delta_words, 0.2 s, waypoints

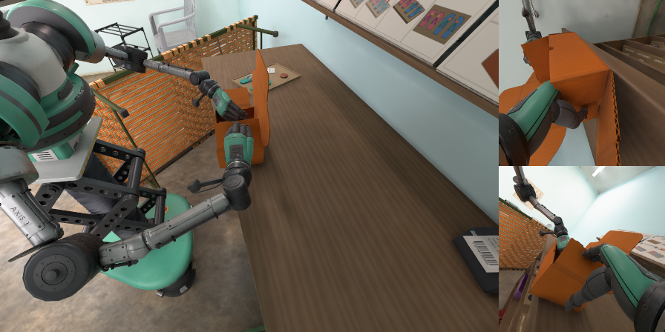R -62 464 485, 1 71 70, -5 -70 71, 96, tips 15 -12 123, 21 106 124, 4 107 125, -12 106 122, -28 104 103. L -51 529 721, 82 58 4, -6 1 100, 0, tips 15 -41 121, 24 -56 120, 3 -54 116, -15 -80 123, -28 -83 109. Base. Camera 1369, -3 75 66, 100 4 0

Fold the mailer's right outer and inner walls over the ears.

R down 1 away 1 tipaway 0t500500501i500500500m500499499r500500500l499501500 L left 4 down 8 near 1 tipright 2t504483492i499505498m502508496r500500500l500500500 B500500500
